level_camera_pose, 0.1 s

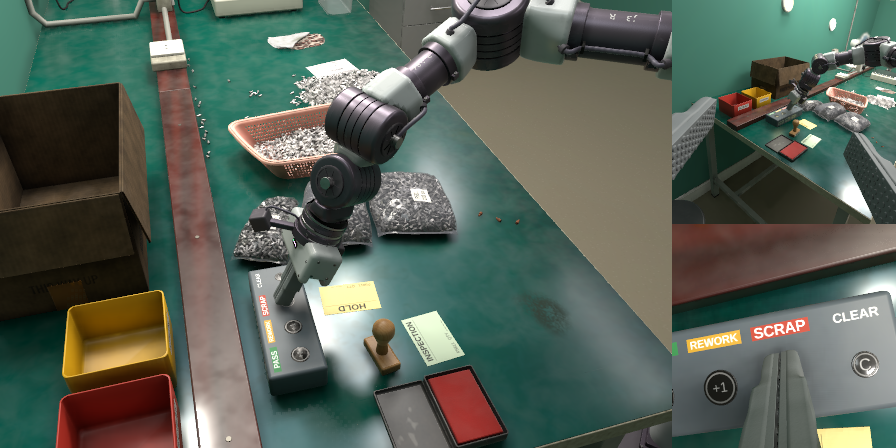R -82 648 596, -42 90 -13, -30 0 95, 0. L 531 279 98, -81 7 58, 58 15 80, 104. Camera 692, 0 64 77, 100 0 0
R480662399458590487470500595000 L633570275419507558558515580104

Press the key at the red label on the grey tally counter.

R480660399459590487470500595000 L632570275419507558558515580104
